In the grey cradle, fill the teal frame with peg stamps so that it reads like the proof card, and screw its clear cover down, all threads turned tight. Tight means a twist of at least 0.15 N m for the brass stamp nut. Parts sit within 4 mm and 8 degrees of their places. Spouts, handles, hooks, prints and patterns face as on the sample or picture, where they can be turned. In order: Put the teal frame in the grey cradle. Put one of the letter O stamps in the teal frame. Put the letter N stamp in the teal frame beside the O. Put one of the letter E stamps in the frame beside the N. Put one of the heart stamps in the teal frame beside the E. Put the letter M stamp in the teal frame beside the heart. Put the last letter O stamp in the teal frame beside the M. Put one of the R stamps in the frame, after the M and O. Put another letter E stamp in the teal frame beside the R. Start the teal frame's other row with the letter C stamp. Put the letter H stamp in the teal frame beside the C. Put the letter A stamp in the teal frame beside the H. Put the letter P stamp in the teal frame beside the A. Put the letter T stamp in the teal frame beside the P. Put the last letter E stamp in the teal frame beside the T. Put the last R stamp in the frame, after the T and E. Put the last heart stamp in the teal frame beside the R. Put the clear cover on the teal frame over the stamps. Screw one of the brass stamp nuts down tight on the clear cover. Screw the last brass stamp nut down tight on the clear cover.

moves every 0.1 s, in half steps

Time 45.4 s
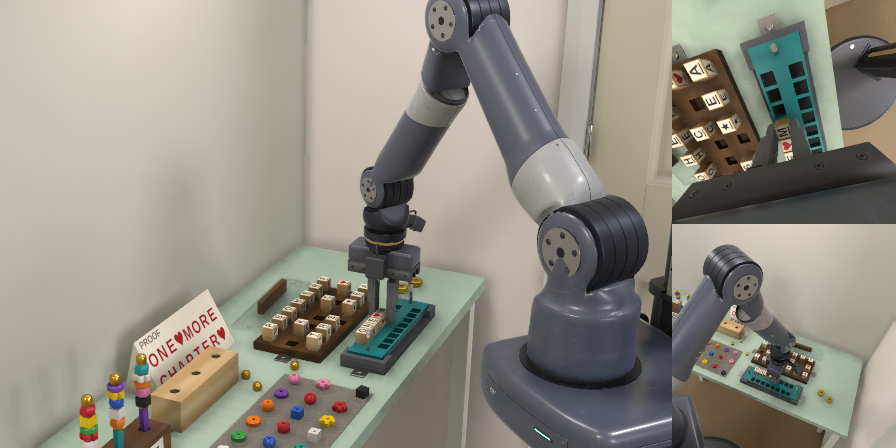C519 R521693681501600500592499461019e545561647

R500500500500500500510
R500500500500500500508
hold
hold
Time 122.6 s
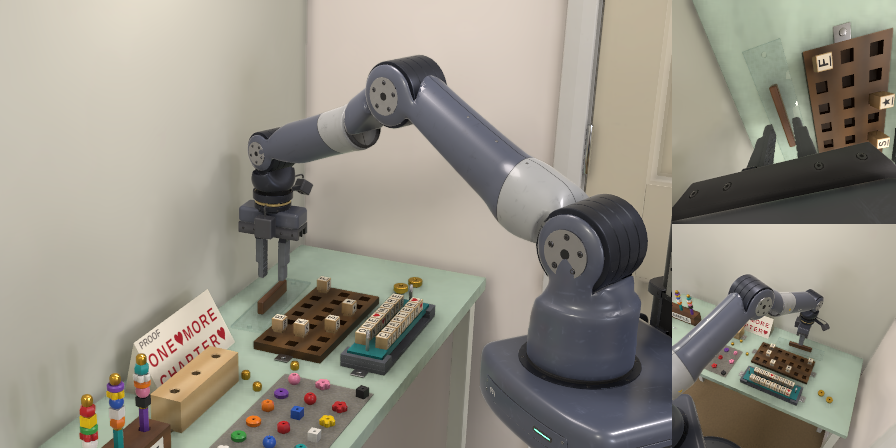C519 R474687709500600500594500466027e526590655

R500532498
R502540498
R502538498
R502530500
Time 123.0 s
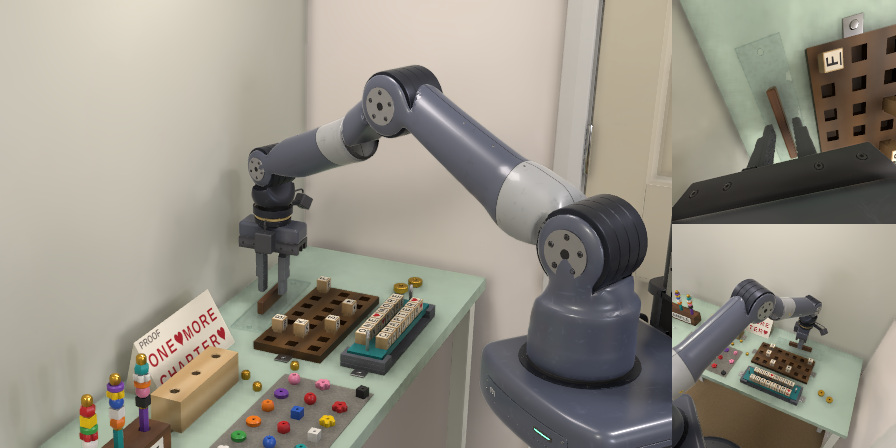C519 R474695709500600500594500466027e525594656

R502518498
hold
R500500498
hold
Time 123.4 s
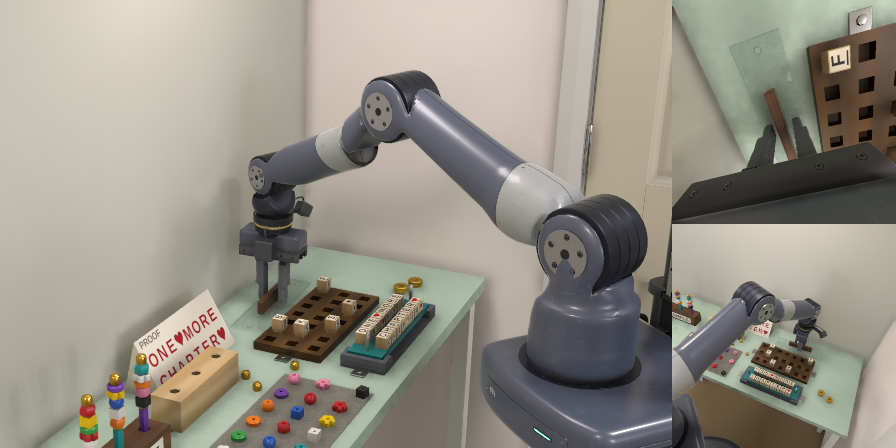C519 R474697709500600500594500466027e524596657

R502500498500500500473
R502498498
hold
hold
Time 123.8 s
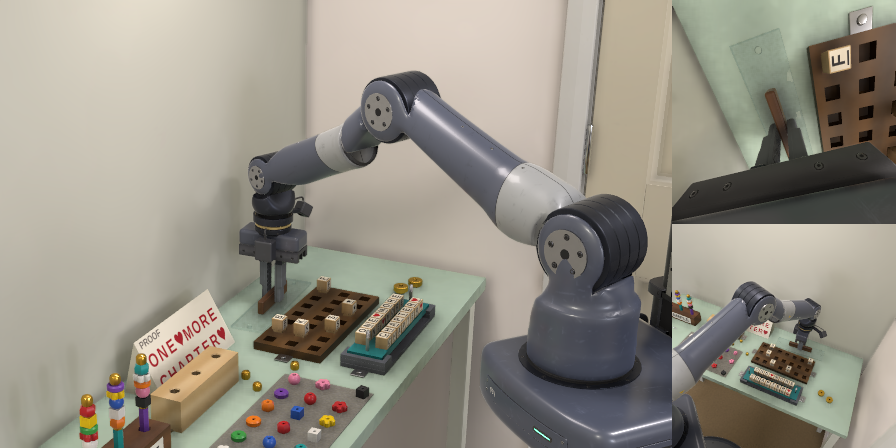C519 R474697709500600500594500466012e524596657

hold
hold
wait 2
R500480498
R502458498
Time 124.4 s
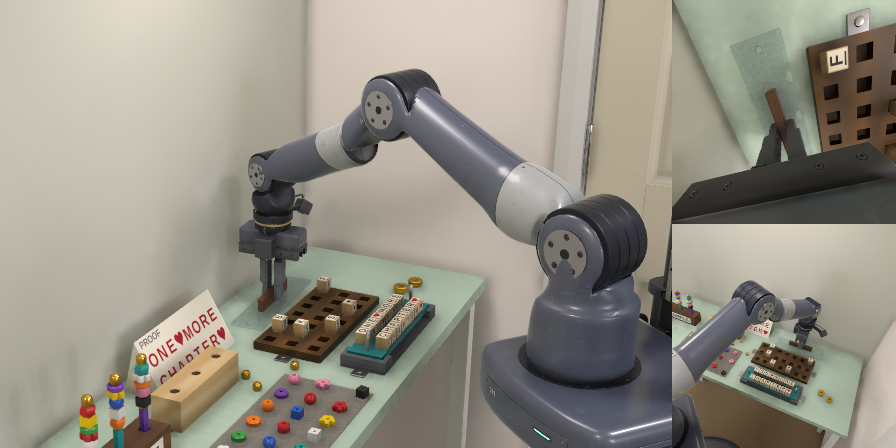C519 R474695709500600500594500466011e524595657

R513440491
R528436483
R551446469500502500500
R573462455
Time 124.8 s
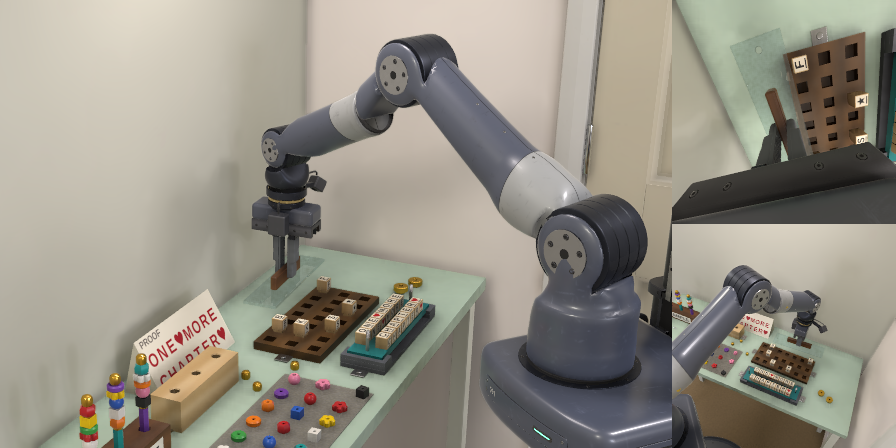C519 R482683704500600500594500465011e529581653

R586472446500502500500
R592476443500504500500
R592480441
R590480443498504498500
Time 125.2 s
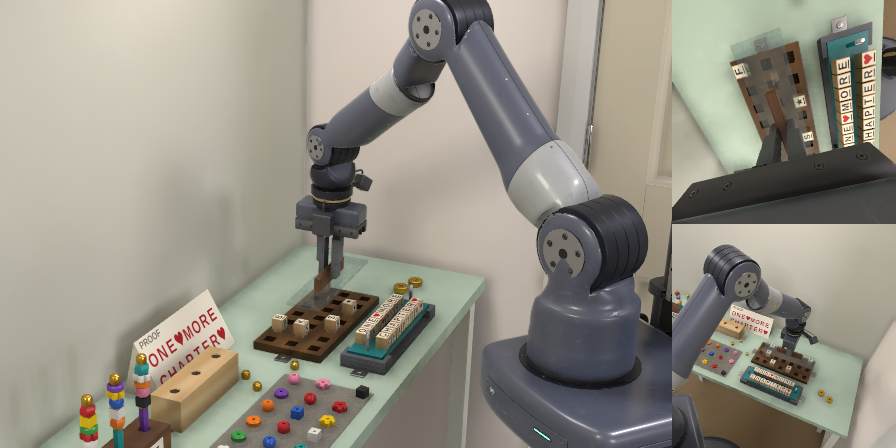C519 R502678691499600500593501463011e540564646

R592480441
R588482445500502498500
R579484450500502500500
R565490458500504500500
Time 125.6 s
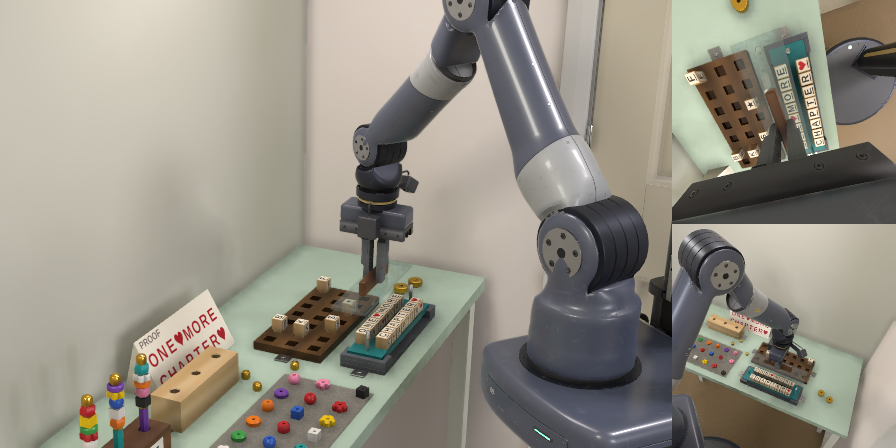C519 R520675680499600500592501461011e550552639

R547508471
R528526481
R513528489
R504518496
